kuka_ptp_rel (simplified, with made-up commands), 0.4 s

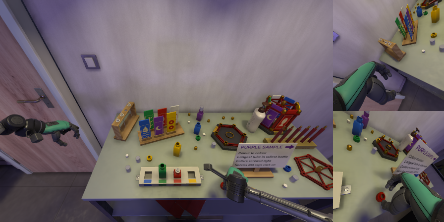R joints 14 58 -63 114 1 -78 108, 337 -275 845, 0 -2 -100, 76 -64 1, 35, tips 15 23 124, 23 72 125, 6 73 125, -10 40 66, -22 39 59. L joints 39 74 -57 76 109 -40 -47, 484 459 969, 2 0 -100, -86 50 -1, 39, tips 15 -20 124, 24 -74 126, 6 -73 125, -10 -40 66, -21 -39 60. Torso joints 422. Base. Head 0 40. Camera 87 0 1491, 76 0 -65, 0 -100 0

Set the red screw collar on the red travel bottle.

R: PTP_REL {A1 -0.24, A2 -1.53, A3 -0.40, A4 -1.97, A5 -1.03, A6 0.66, A7 0.25}
R: GRIP(37.7)
R: SET_thumb({thumb_x 0.0, thumb_y -8.7, thumb_z 2.7})
R: SET_index({index_x 0.0, index_y 2.8, index_z 1.6})
R: SET_middle({middle_x 0.0, middle_y 3.5, middle_z 1.6})
R: SET_little({little_x -0.4, little_y 0.0, little_z 1.7})
L: PTP_REL {A1 0.38, A2 -0.31, A3 -0.12, A4 -0.41, A5 -0.41, A6 -0.69, A7 0.36}
L: GRIP(38.5)
